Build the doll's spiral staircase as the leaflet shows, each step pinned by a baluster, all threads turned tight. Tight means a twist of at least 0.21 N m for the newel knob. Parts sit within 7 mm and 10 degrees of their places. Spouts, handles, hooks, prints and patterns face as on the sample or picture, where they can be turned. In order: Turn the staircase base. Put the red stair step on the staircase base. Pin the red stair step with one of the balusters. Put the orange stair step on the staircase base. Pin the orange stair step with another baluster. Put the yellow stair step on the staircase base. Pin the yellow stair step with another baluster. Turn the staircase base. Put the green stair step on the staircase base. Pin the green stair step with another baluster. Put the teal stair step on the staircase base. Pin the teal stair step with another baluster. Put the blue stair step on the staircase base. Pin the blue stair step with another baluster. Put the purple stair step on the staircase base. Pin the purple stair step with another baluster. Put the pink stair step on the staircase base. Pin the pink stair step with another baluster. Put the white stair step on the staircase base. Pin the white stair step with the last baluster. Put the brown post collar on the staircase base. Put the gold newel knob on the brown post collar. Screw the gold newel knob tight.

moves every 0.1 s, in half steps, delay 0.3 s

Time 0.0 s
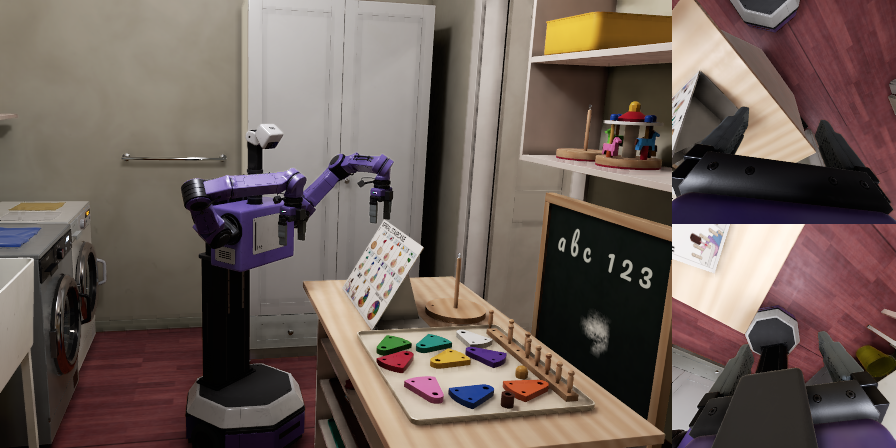C512 R466630780500600500443500418094e387585753 L549621844500600500557500582094e510576918

hold
R500498500 L500498500
R500490500e500490500 L500490500e500490500
R500480500e500480500 L500480500e500480500
R500468500e500468500 L500468500e500468500
R498458501e500458500 L498458501e500458500
R500448500e500450500 L500448500e500450500
R500438500e499444503 L500438500e497444499
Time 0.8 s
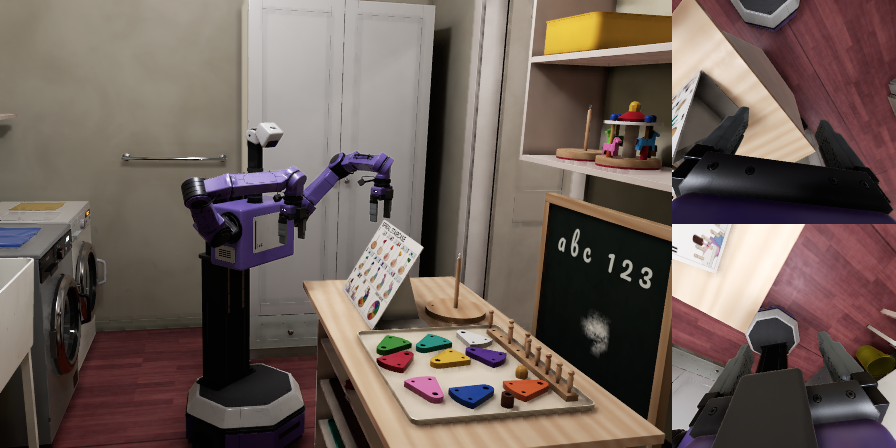C512 R466627779500600500443500418094e387583753 L549618844500600500557500582094e510574918

R500436500e499442503 L500436500e496444498
R500442500e499444503 L500442500e497446499
R500448500e500448500 L500446500e500448500
R500450500e500448500 L500450500e500448500
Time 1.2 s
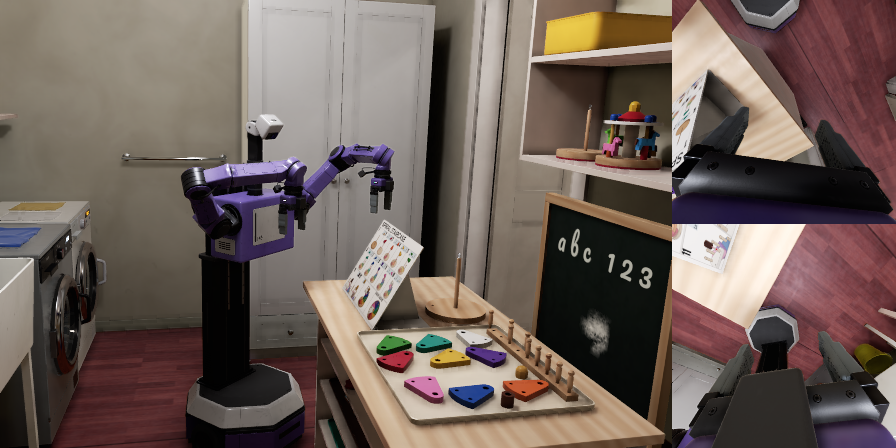C512 R466618779500600500443500418094e387575753 L549609844500600500557500582094e510566917

R500448500e500448500 L500448500e500448500
R498446501e500448500 L500446500e500448500
R498448501e500448500 L498448501e500448500
R500446500e500448500 L500446500e500448500
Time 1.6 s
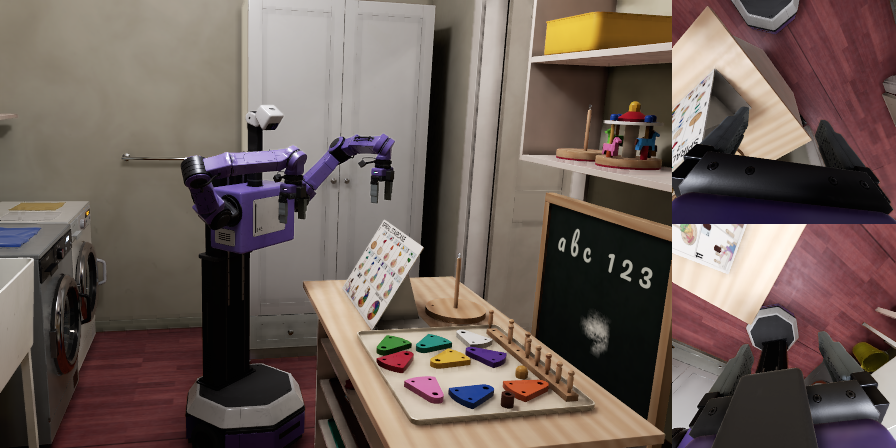C512 R466609779500600500443500418094e387566753 L549600844500600500557500582094e509557917

R500450500e500448500 L500450500e500448500
R500446500e500448500 L500446500e500448500
R500450500e500448500 L500450500e500448500
R500446500e500448500 L500448500e500448500
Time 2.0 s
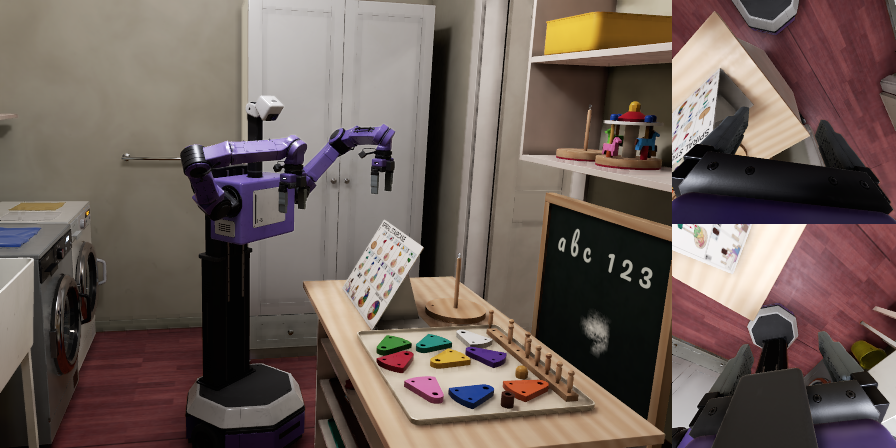C512 R466599779500600500443500418094e387557753 L549590844500600500557500582094e509548917

R500450500e500448500 L500450500e500448500
R500448500e500448500 L500448500e500448500
R500450500e500448500 L500448500e500448500
R500448500e500448500 L500448500e500448500
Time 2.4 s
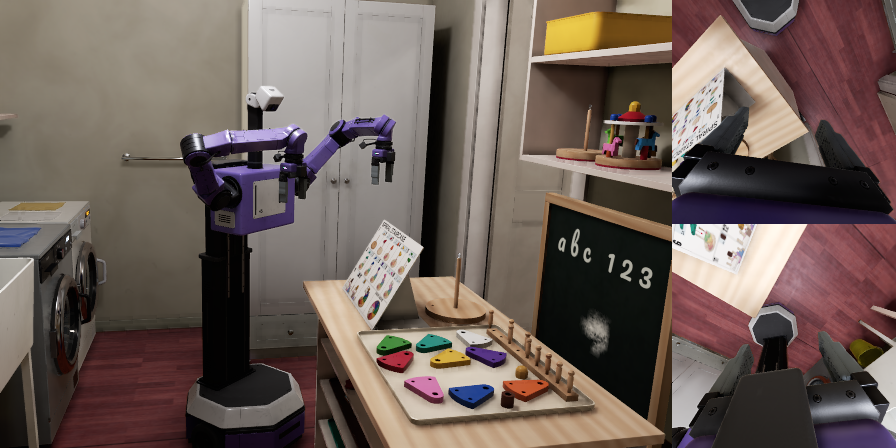C512 R466590779500600500443500418094e387548753 L549581844500600500557500582094e509539917

R500450500e500450500 L500450500e501448502
R500450500e500450500 L500450500e501448502
R500448500e500448500 L500448500e500448500
R500448500e500448500 L500448500e500448500
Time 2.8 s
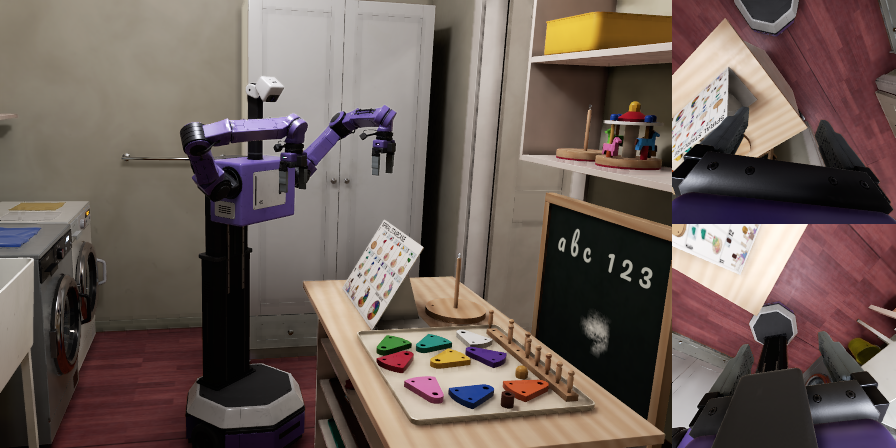C512 R466582779500600500443500418094e387539753 L549572844500600500557500582094e509530917

R498448501e500448500 L498448501e500448500
R498450501e500450500 L498450501e501448502
R500456500e501452497 L498456501e502450503
R500466500e501460494 L500466500e504458502
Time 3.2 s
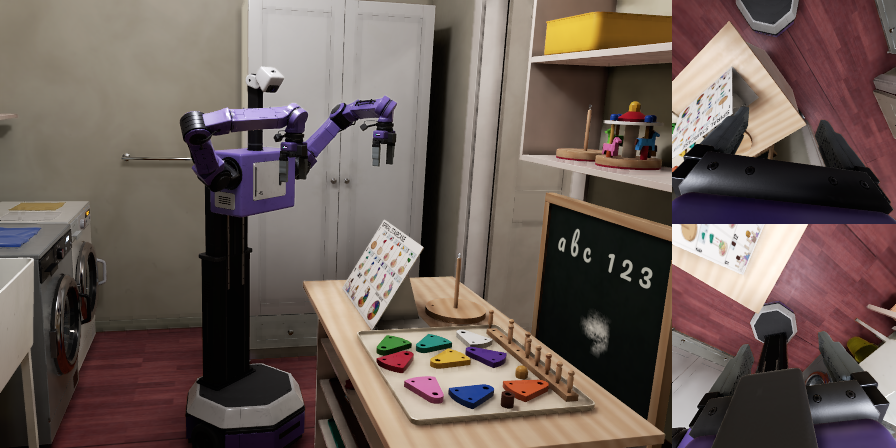C512 R466573779500600500443500418094e387530753 L549564844500600500557500582094e509521917

R500478500e501472497 L500478500e504472502
hold
hold
hold
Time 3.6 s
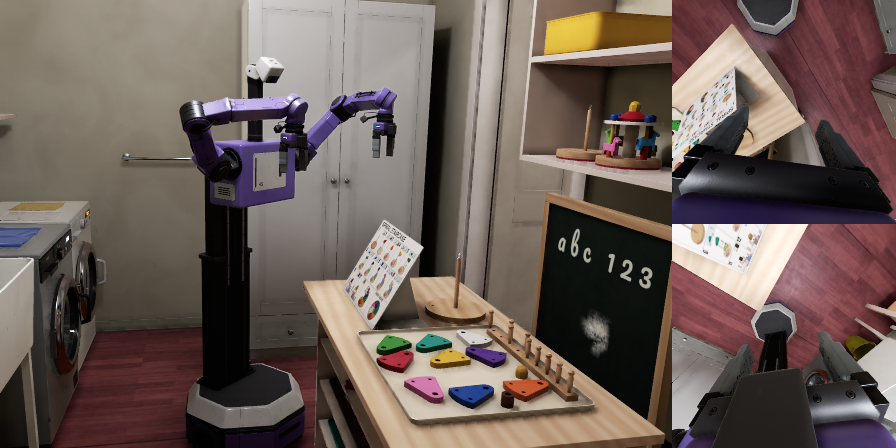C512 R466566780500600500443500418094e387521753 L549556844500600500557500582094e510512917

B500500499
B500500495
B500500486
B500500475
B500500465
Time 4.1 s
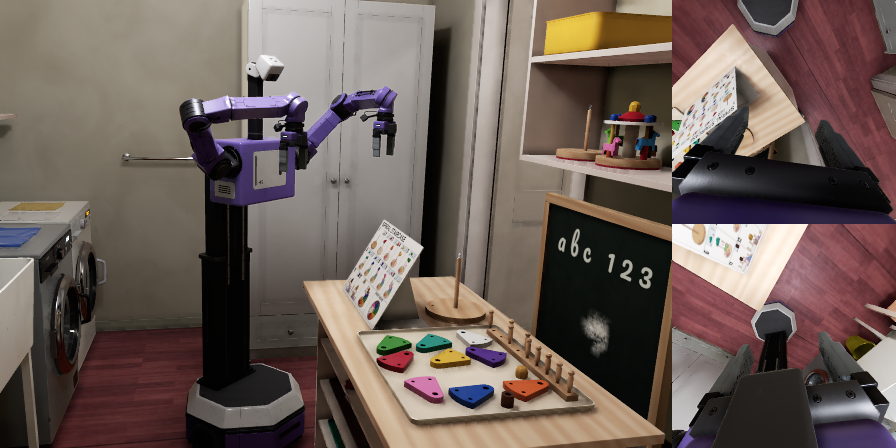C512 R466565779500600500443500418094e387520753 L549556844500600500557500582094e510511918

L497498495 B500500457
B500500449
R497500500 B500500441
L499500498 B500500434
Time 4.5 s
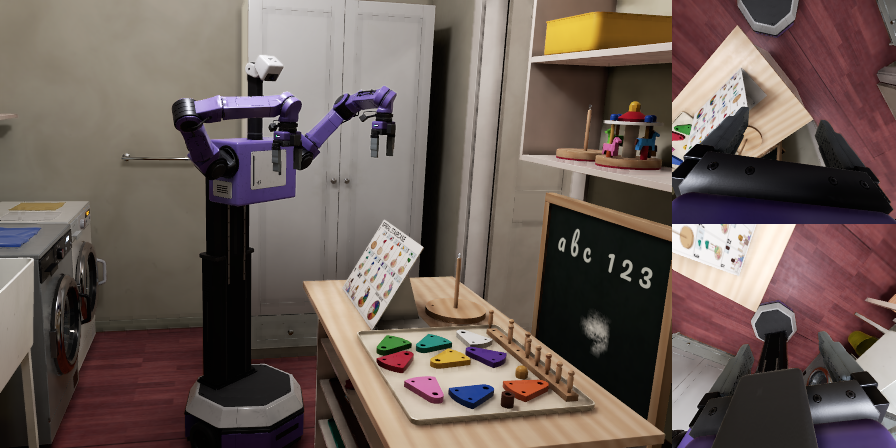C512 R459565776500600500437500422094e380520755 L547556834500600500563500578094e513511912

R497498500 B500500428
B500500423
B500500419
R497500500 L498498499 B500500416
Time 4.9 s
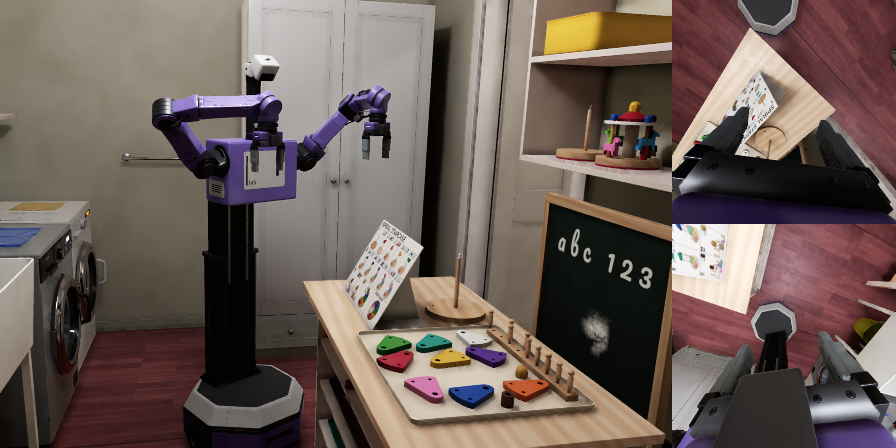C512 R442565769500600500424500435094e361520761 L538556811500600500576500565094e518511894

B500500414
B500500413
B500500414
B500500416
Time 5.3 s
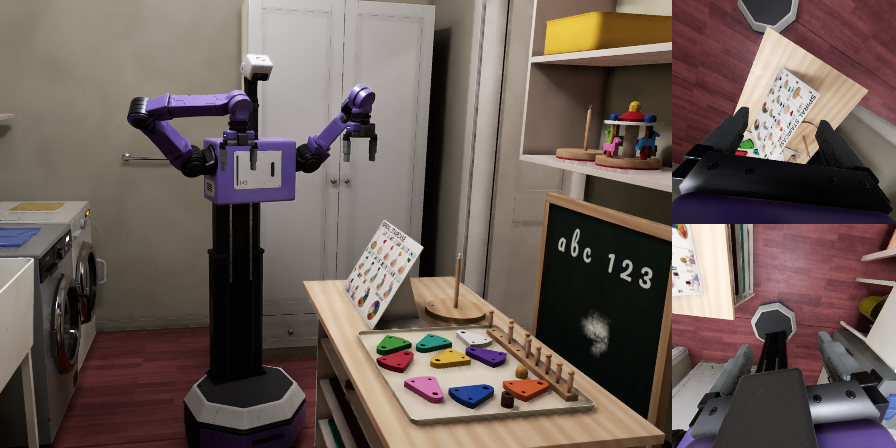C512 R417565765500600500411500454094e338520776 L521556782500600500589500546094e520511869

B500500419
B500500423
B500500428
L502500502 B500500434
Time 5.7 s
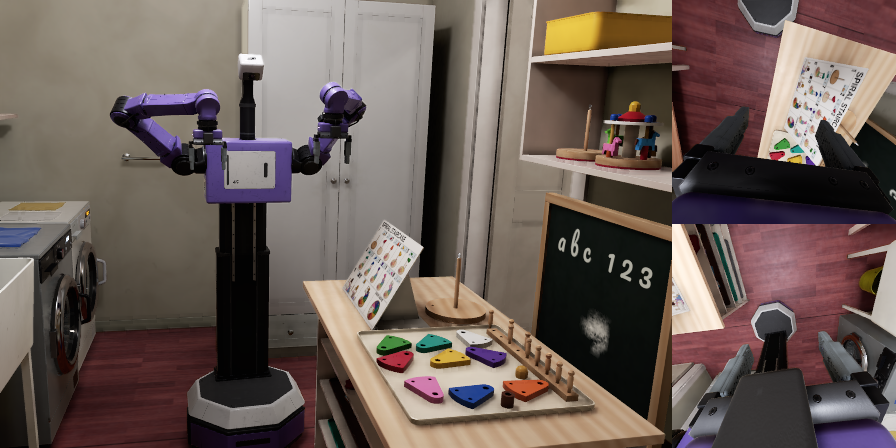C512 R391565767500600500403500477094e317520797 L496556759500600500597500523094e517511843

B500500441
B500500448
B500500457
B500500466
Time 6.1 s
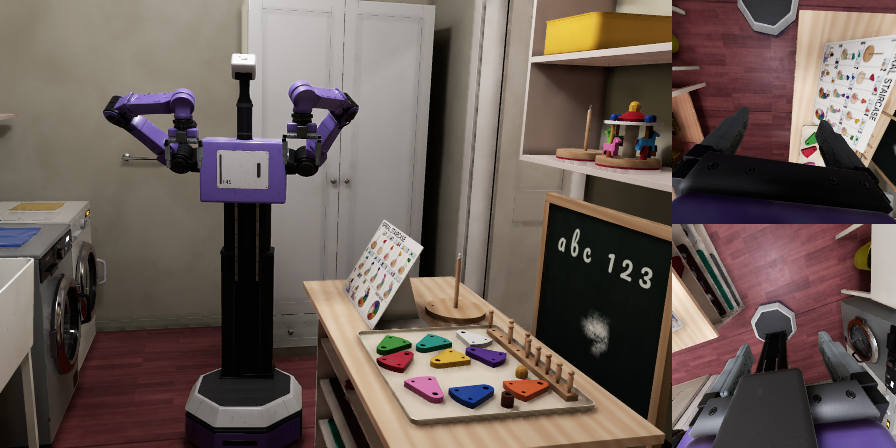C512 R370565773500600500400500497094e303520818 L472556744500600500600500503094e509511821

R504500498 L504500500 B500500476
B500500485
L506500502 B501500495
B505500502
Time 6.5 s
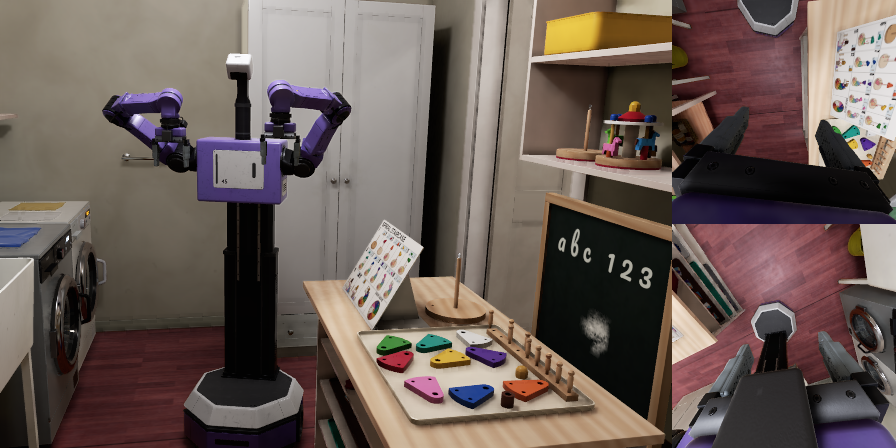C512 R359565778500600500400500509094e297520833 L456556738500600500600500491094e502511809

B512500506
B520500509
B528500512
B536500515
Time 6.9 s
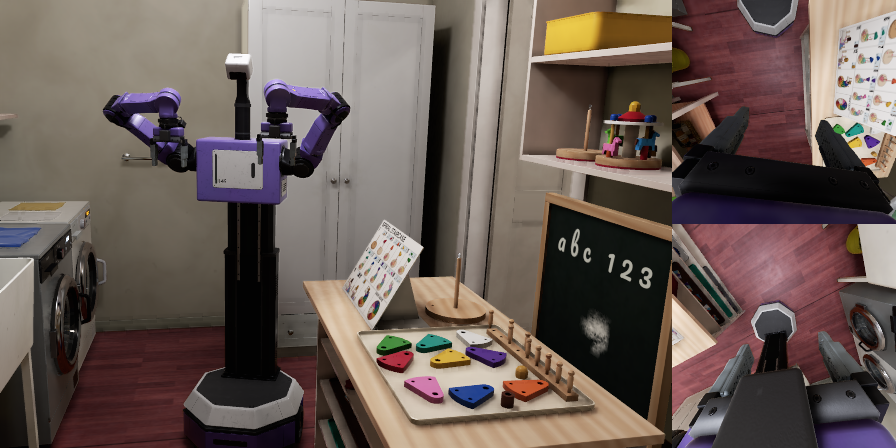C512 R358565778500600500401500510094e297520835 L455555737500600500599500490094e500511807

B543501518
B550501521
B555501523
B560501524
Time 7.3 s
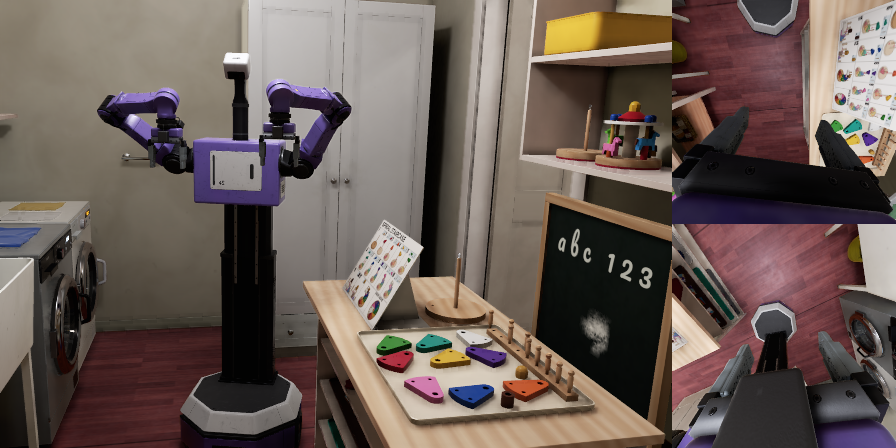C512 R360565764500600500400500507094e297520821 L458555726500600500600500493094e501511799

R502500496 B565502527
B569502528
B572502529
B574502529
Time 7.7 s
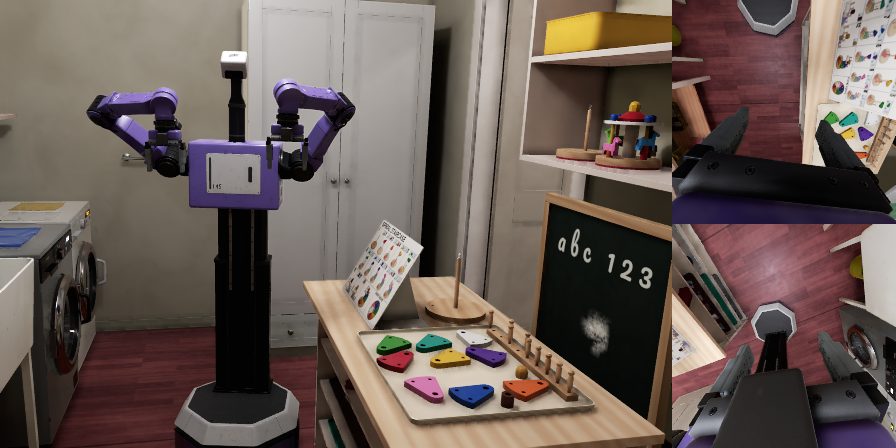C512 R366565738500600500400500500094e299520791 L467555706500600500600500500094e504511783

L502500500 B576502531
B576502531
B575502531
B574502530
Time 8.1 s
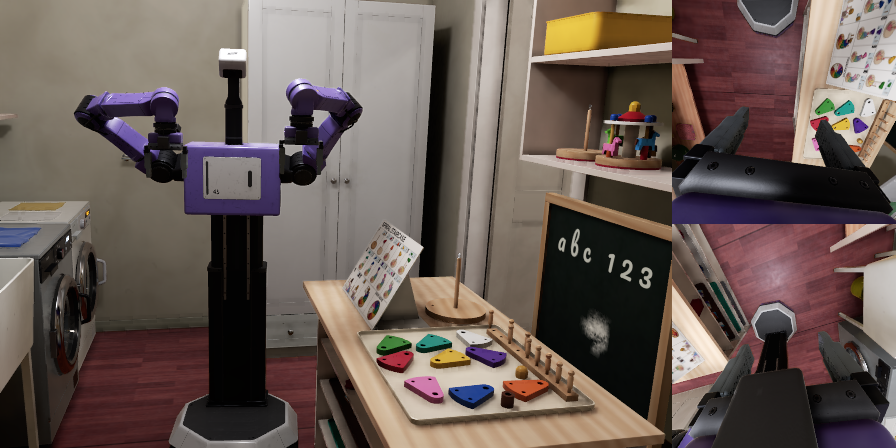C512 R376565704500600500400500491094e304519753 L479556681500600500600500509094e509511762

B572502529
B569502528
B565502526
B561502524
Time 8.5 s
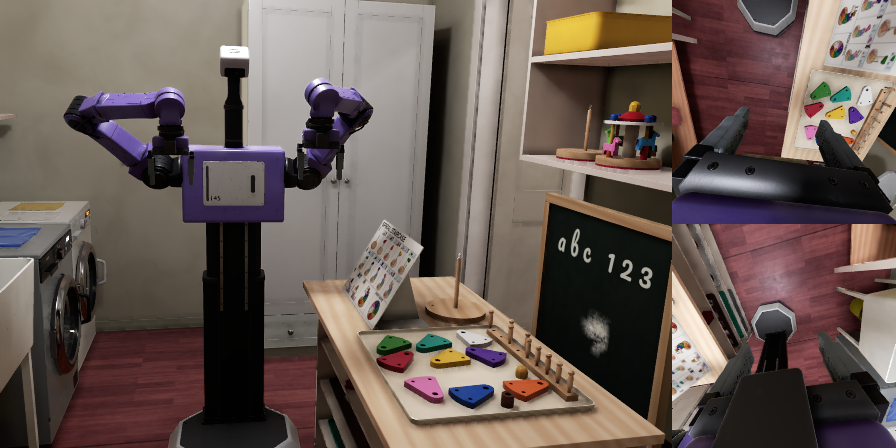C512 R389565670500600500402500483094e313519713 L493556657500600500598500517094e517511740

B555501522
B549501519
B543501517
R496498505 B536501515
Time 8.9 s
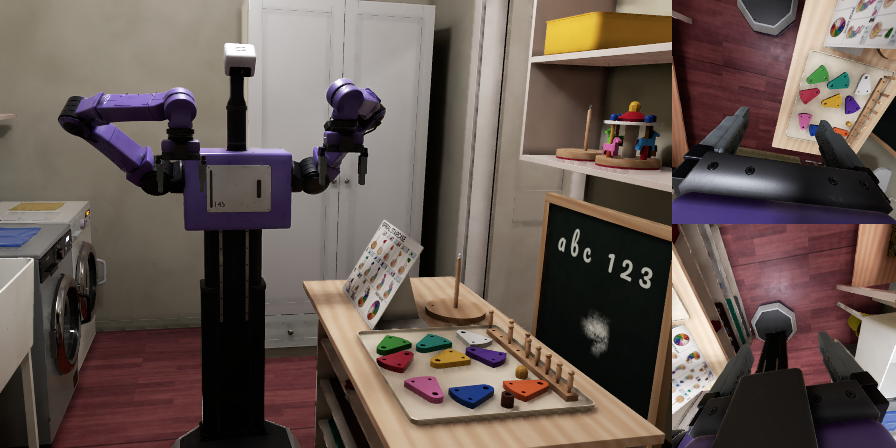C512 R403565643500600500403500475094e324519678 L508556637500600500597500525094e525511721

L499498504 B528501511
B521501507
B513501504
B506500500
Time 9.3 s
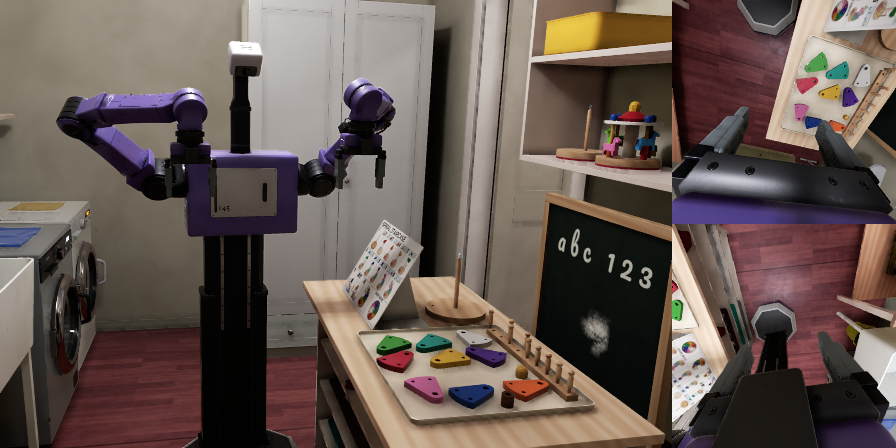C512 R412565625500600500404500470094e333519655 L518556625500600500596500530094e531511709

B506500491
B515500475
R498500499 L499500497 B525499457
L499504485 B534499442
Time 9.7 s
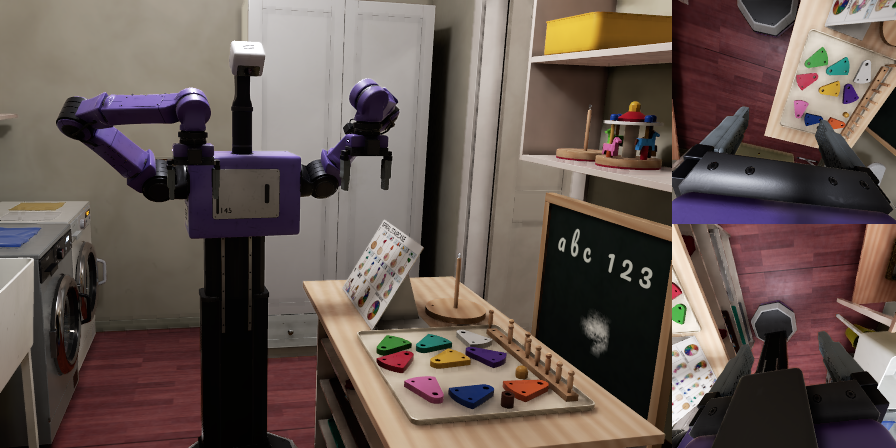C512 R414565621500600500405500470094e336520648 L520556621500600500595500530094e533511704

B540498432
R494504490 B543498427
B542497426
L495496507 B539498432
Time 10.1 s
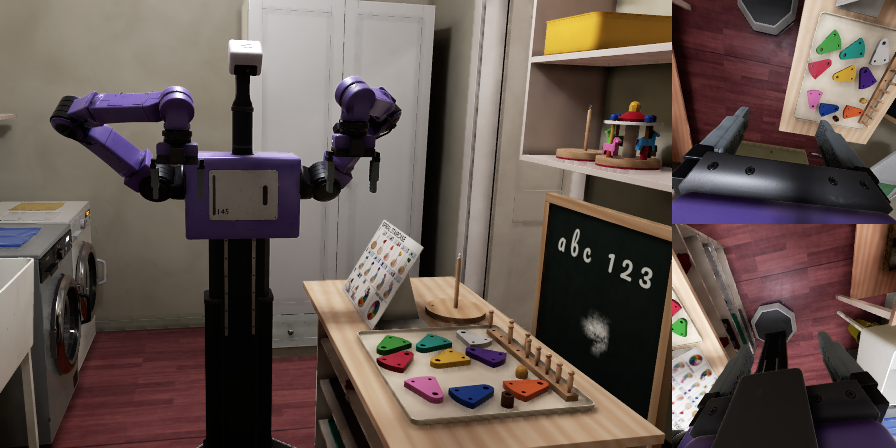C512 R404564614500600500402500481094e330520650 L509555601500600500598500519094e533511685

B533498442
B525499457
R504498502 L504500504 B514499474
R506498504 L506498506
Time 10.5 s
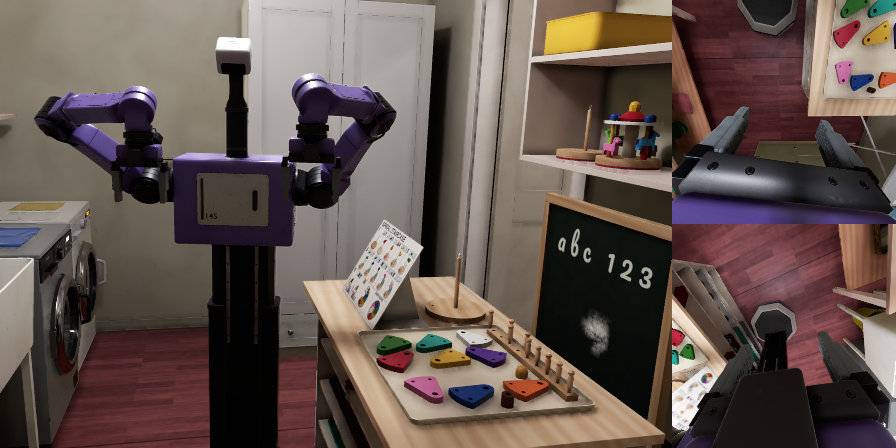C512 R385565603500600500400500501094e320520653 L486556570500600500600500499094e526511648

L508496510
hold
hold
hold
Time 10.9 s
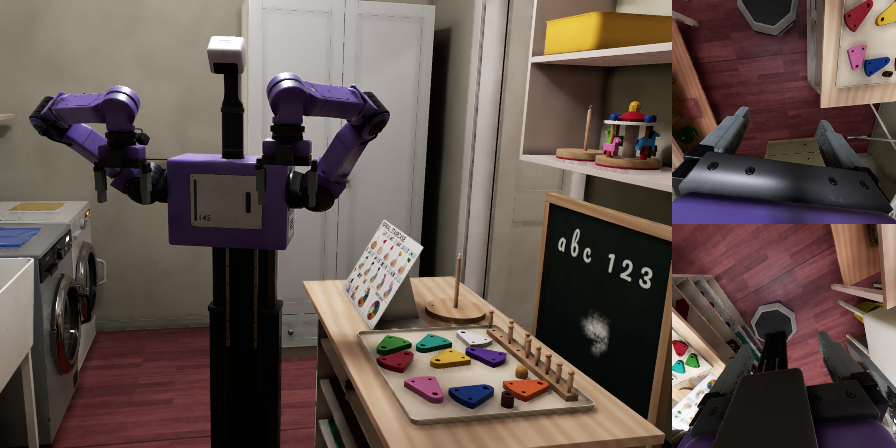C512 R379565600500600500400500508094e317520656 L476556561500600500600500492094e520511633

hold
hold
hold
hold
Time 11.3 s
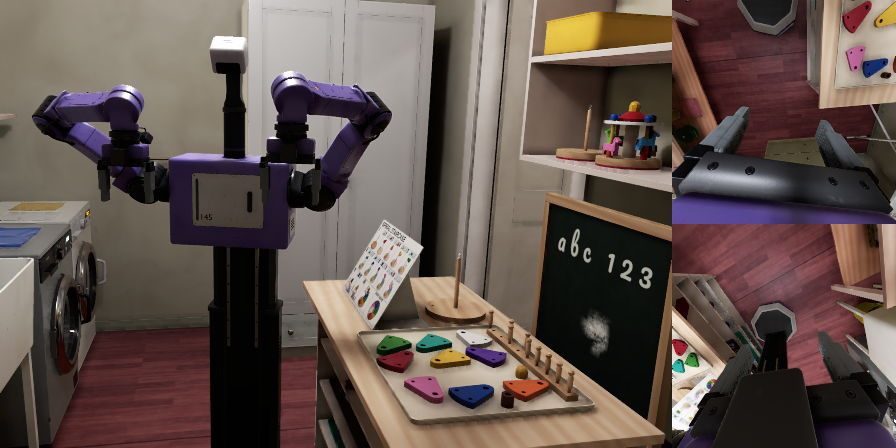C512 R380565601500600500400500507094e317520656 L478556562500600500600500493094e521511634

E506501
E525506
E555514
E589523
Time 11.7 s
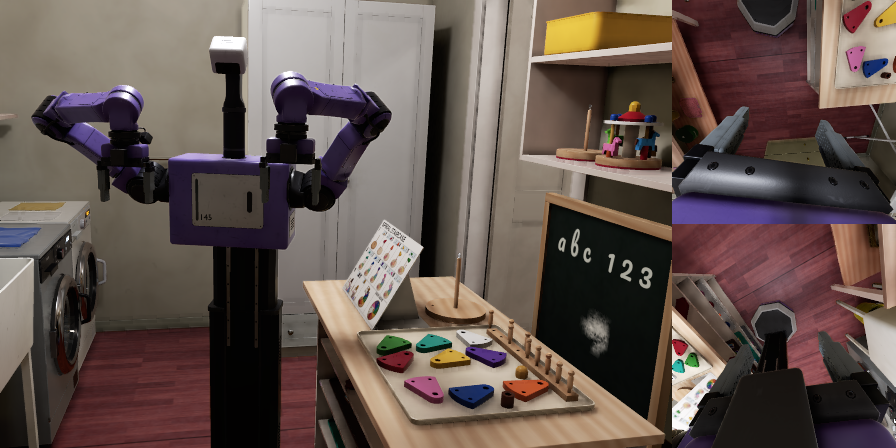C512 R380565601500600500400500507094e317520656 L478555563500600500600500493094e521511634

E620531
E641536
E651539
E648538
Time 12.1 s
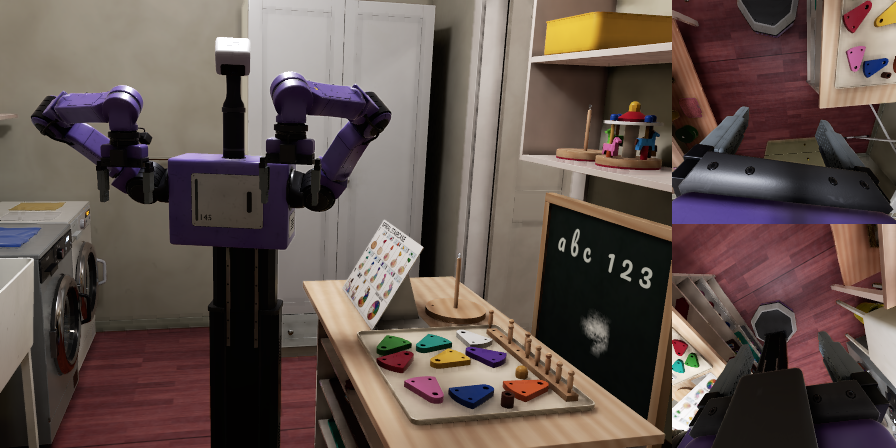C512 R380565601500600500400500507094e317520656 L478556562500600500600500493094e521511634

E633534
E607528
E572519
hold
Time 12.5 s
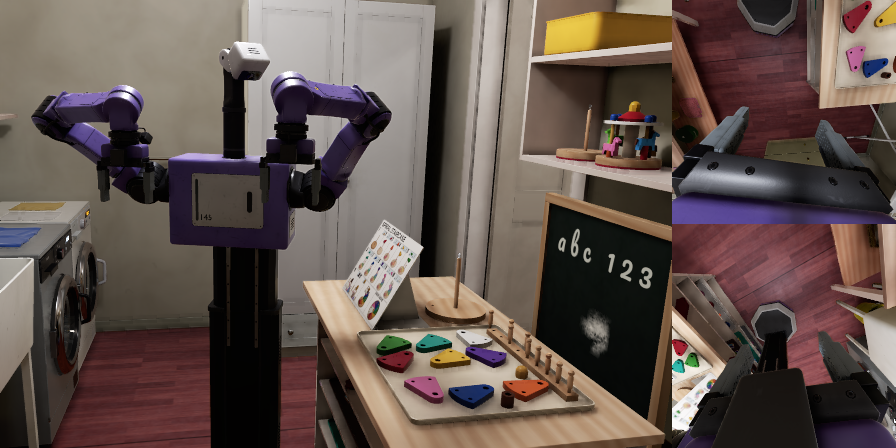C512 R380565601500600500400500507094e317520656 L478556562500600500600500493094e521511634

hold
hold
hold
hold
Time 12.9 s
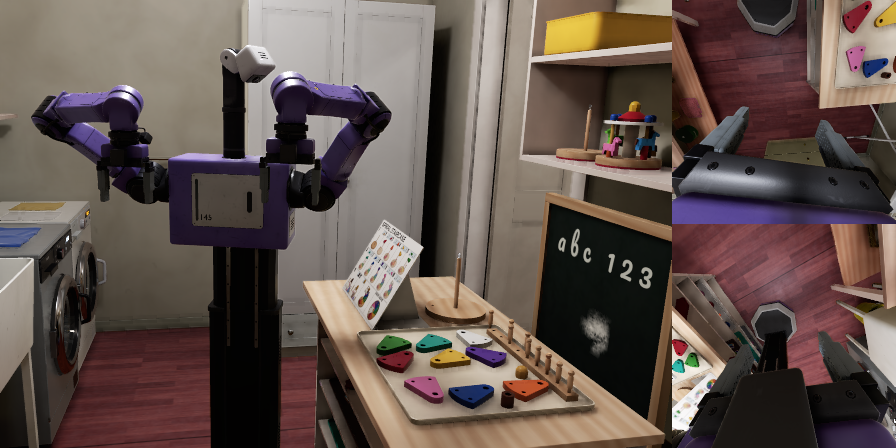C512 R380565601500600500400500507094e317520656 L478555562500600500600500493094e521511634

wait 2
L502502499
L506510499504500503500
L513524500509500505500e505506496
L525542501517500508500e507510492
L537560503523498511500e509512491
L549578506527496516500e515518489
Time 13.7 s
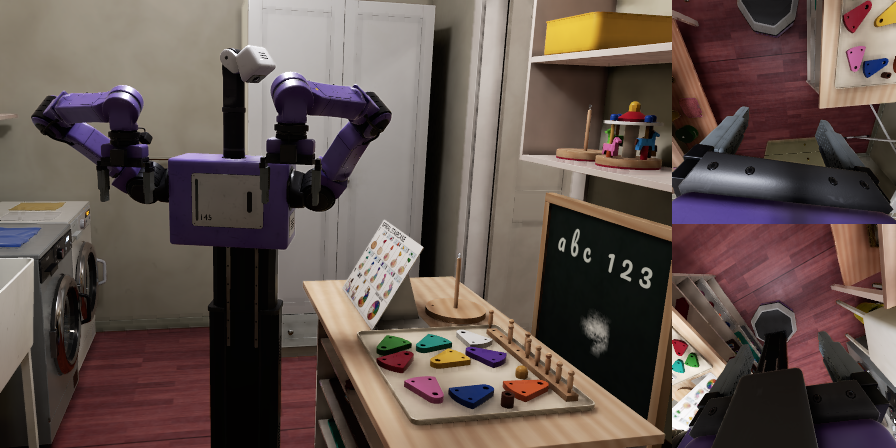C512 R380565601500600500400500507094e317520656 L478556562500600500600500493094e521511634

L560594509532494520500e520524486
L569608516534492526500e524528484
L577618523537490531500e525532484
L587626530537484536500e528536485
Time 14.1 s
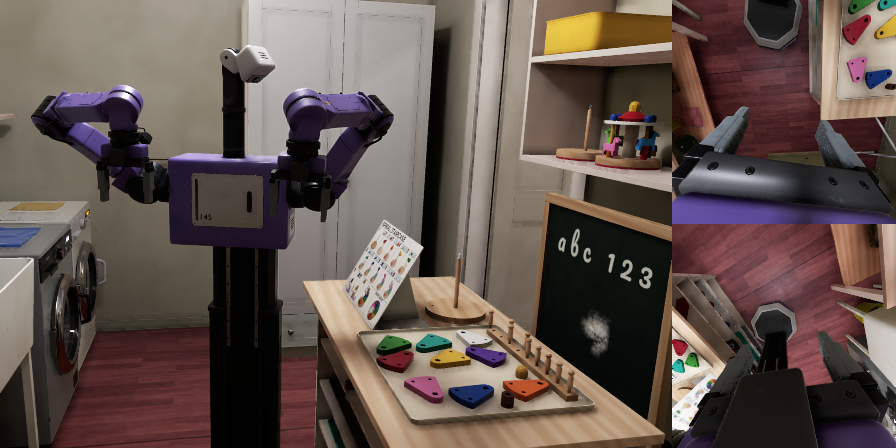C512 R380565601500600500400500507094e317520656 L483565563494599512600507494094e523513632

L595628537534480539500e531540486
L605632545528472540500e534542488
L614634555523466540500e536544492
L623632564517460536500e537546494
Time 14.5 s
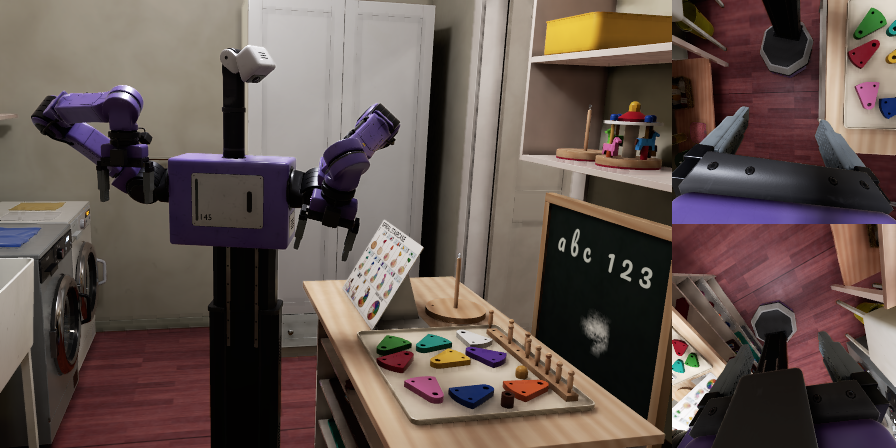C512 R380565601500600500400500507094e317520656 L496585566475591532597525503094e527518629

L632630573510454531500e536546496
L643624583502450523500e536544501
L653618594498448514500e536544505
L663608607493448503500e535542508
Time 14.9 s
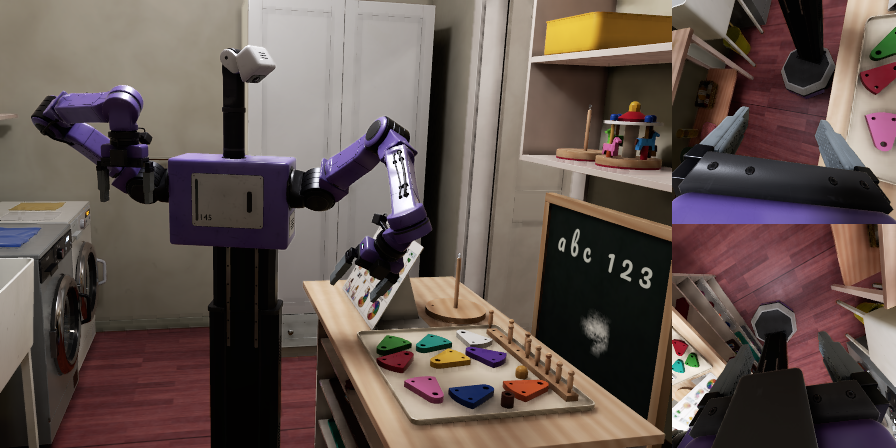C512 R380565601500600500400500507094e317520656 L515608575448576538585546526094e533526627

L670596621489450492500e533540509
L675580632489452481500e530534512
L676562643489458472500e527530514
L672544649491464462500e524528513
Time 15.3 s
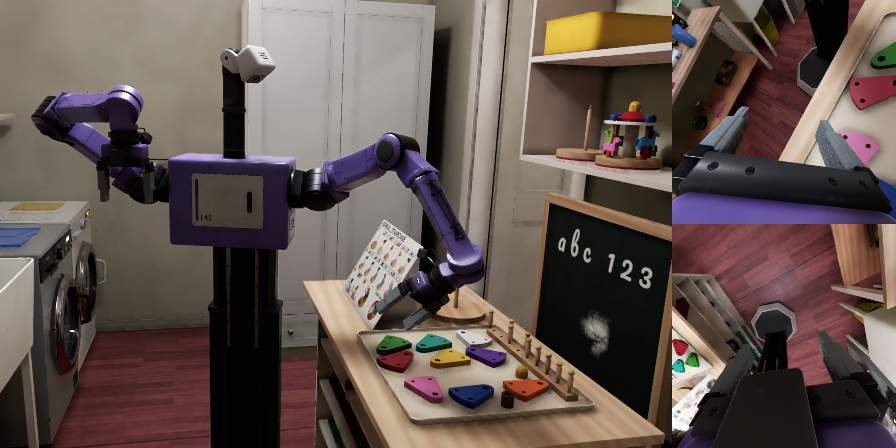C512 R380565601500600500400500507094e317520656 L541629590430569519567555549094e540534628

L665526652493470457500e519524513
L653506651497476455500e518520514
L641490644498482454500e515516513
L625478634502488457500e514516511
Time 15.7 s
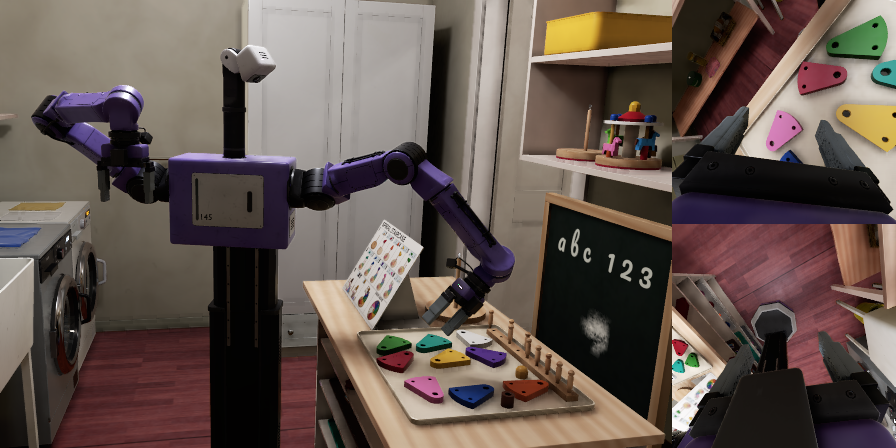C512 R380565601500600500400500507094e317519656 L571641614438578496559551563094e546540631

L608470622505492460500e511512508
L591466603507496463500e508508507
L570468584506498471500e505506506
L551474562505500478500e504506505
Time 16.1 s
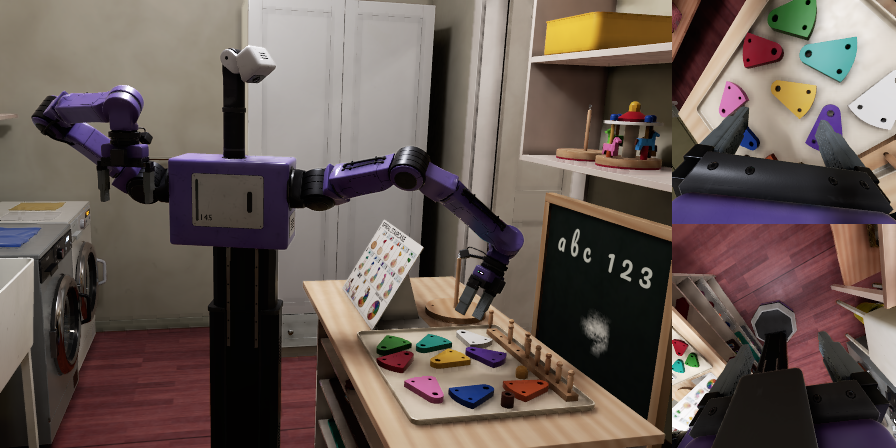C512 R380565601500600500400500507094e317520656 L596641639461591487562536570094e549544633

L532482540504500485500e503504501
L517490521e499502498
hold
hold
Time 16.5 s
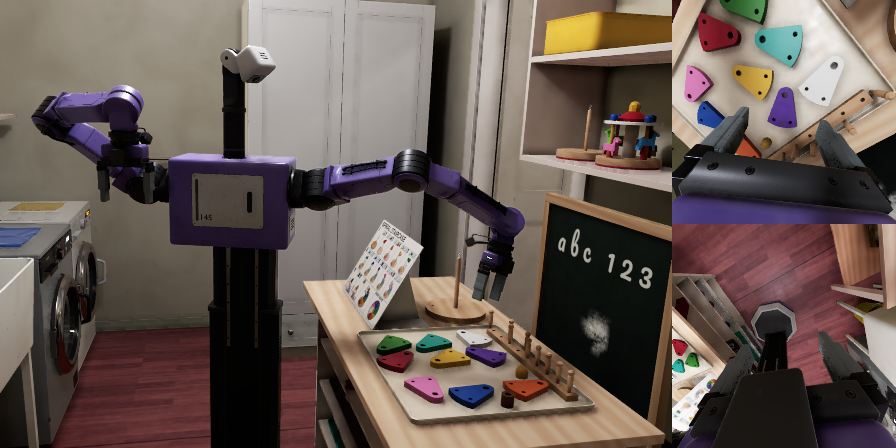C512 R380565601500600500400500507094e317520656 L610635655479597490566522572094e550545635

hold
hold
L499496521502500499500
L496490544501498497500
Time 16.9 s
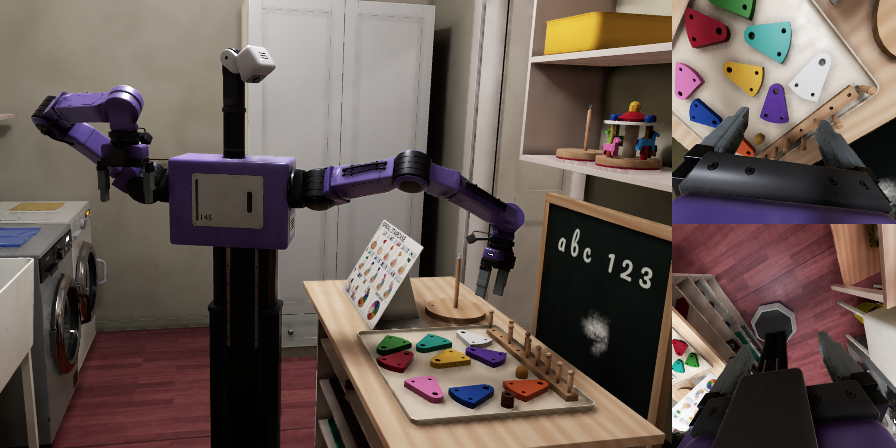C512 R380565601500600500400500507094e317520656 L612634658483598491567519572094e550546635

L495484578502496495500
L491478604504496494500
L490476624506496493500e514500524
L490474633505496491500e518506529
L491474635505496491500e521510534
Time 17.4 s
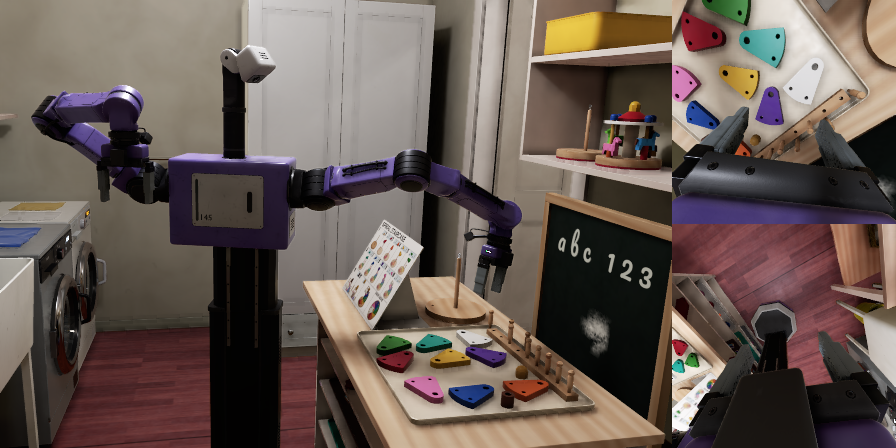C512 R380565601500600500400500507094e317520656 L612632664484598491566517573094e551545636

L489472636505496491460e523512540
L489472636506496493460
L489472636506496490460
L489474636506496490484
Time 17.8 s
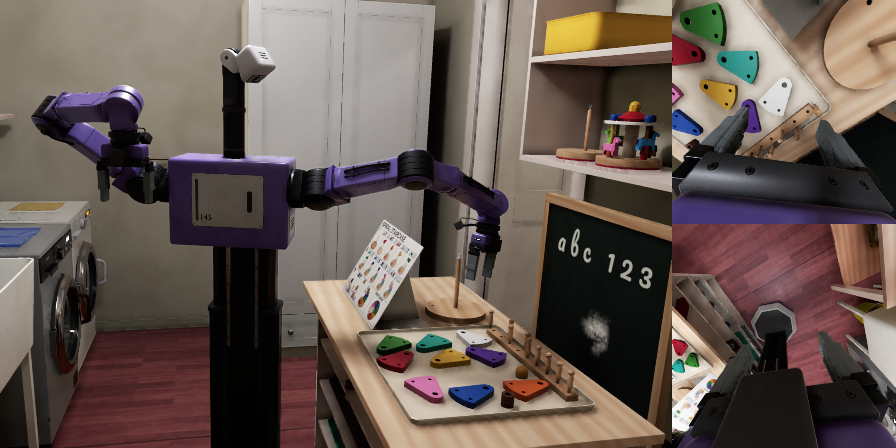C512 R380565601500600500400500507094e317519656 L610628686489599493565512575094e554545641

L489474636506496490500
L491474630506496493500
L491476621506496493500
L492480596504496494500
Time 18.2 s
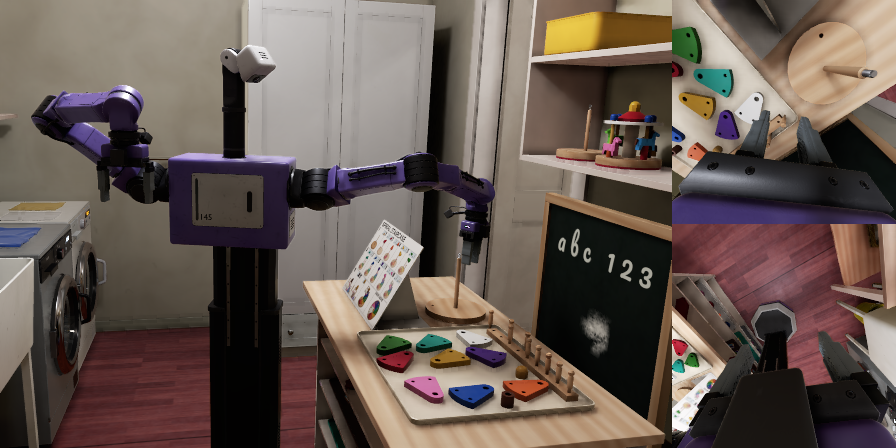C512 R380565601500600500400500507094e317519656 L609623709495600496564506577040e558548650

L493486570505498496500
L498492538
L499496516
hold
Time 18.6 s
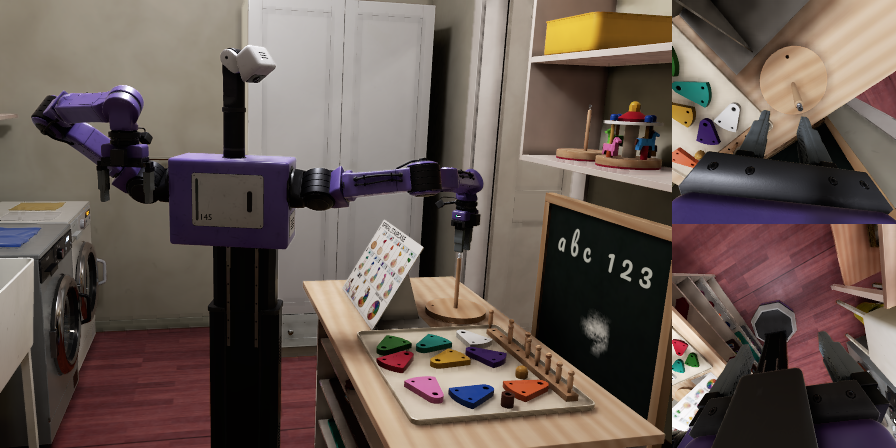C512 R380565601500600500400500507094e317519656 L607619730499600499562502578040e562554661

hold
hold
hold
hold
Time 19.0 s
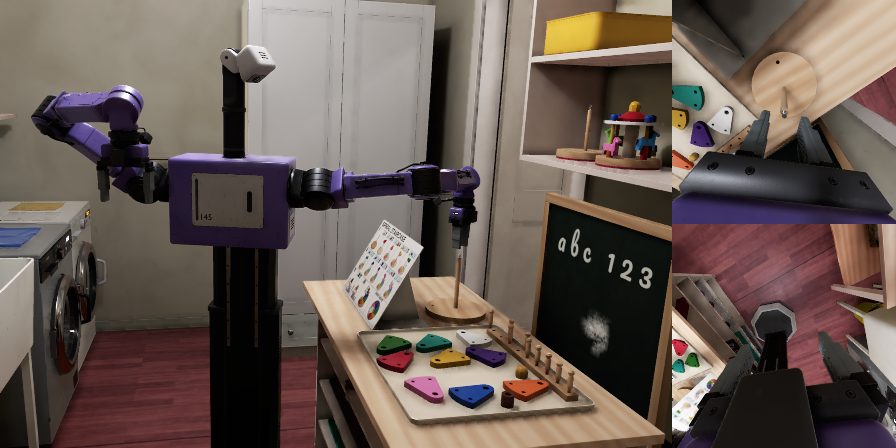C512 R380565601500600500400500507094e317519656 L606618735500600500562500578040e563556664

L500516500
L503536501
L503556501
L502566499
L500570500499500498500
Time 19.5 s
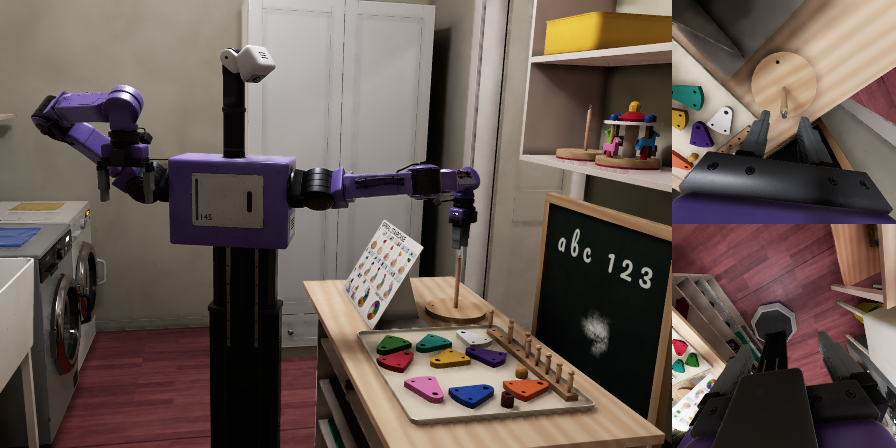C512 R380565601500600500400500507094e317519656 L606619735500600500562500578040e563556664

L498570501
L498560501
L500548500
L500530500
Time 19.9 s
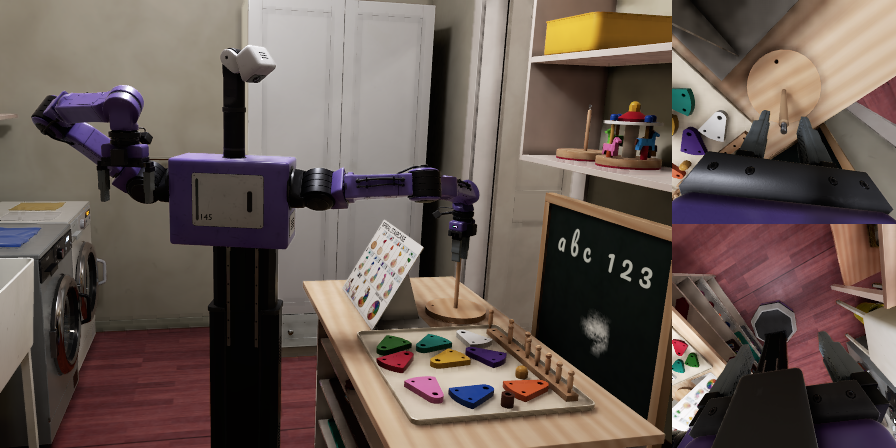C512 R380565601500600500400500507094e317519656 L607631735500600500562500578040e563558665

L500514500
hold
hold
L500498500500500500460
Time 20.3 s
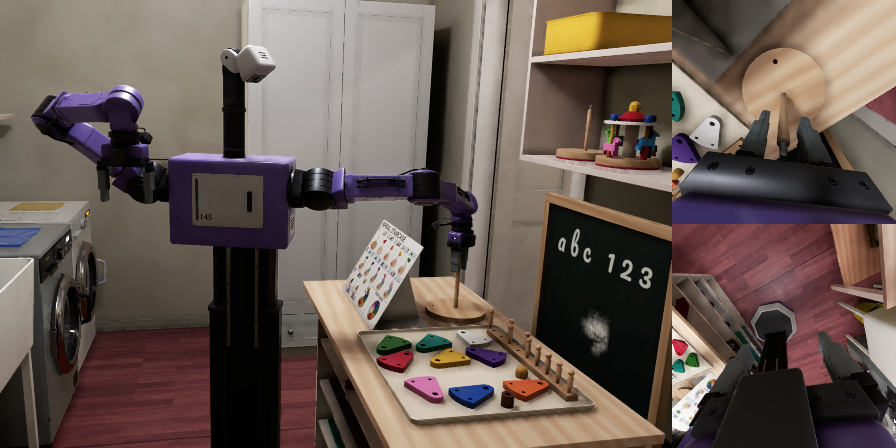C512 R380565601500600500400500507094e317519656 L607639735500600500562500578040e563560667

hold
hold
hold
hold
hold
